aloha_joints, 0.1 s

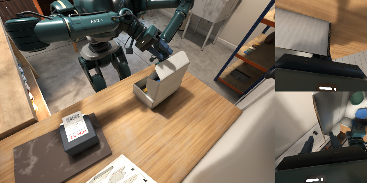R joints 114 36 -97 119 60 -53 -3, 501 -5 275, 70 47 -54, -62 2 -78, 53. L joints 106 33 -127 118 -130 59 -80, 488 129 28, 56 -2 -83, 3 100 0, 9. Torso joints 378. Base. Camera 761 -424 610, -43 45 -78, 67 74 5
[1.846, 0.576, -2.213, 2.057, -2.278, 1.025, -1.396, 0.08, 1.987, 0.636, -1.700, 2.077, 1.042, -0.918, -0.046, 0.48, 0.378, 0.000, 0.000, 0.000]

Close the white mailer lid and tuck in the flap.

[1.840, 0.577, -2.217, 2.057, -2.286, 1.021, -1.392, 0.00, 2.007, 0.609, -1.676, 1.934, 1.353, -0.917, -0.224, 0.51, 0.377, 0.000, 0.000, 0.000]
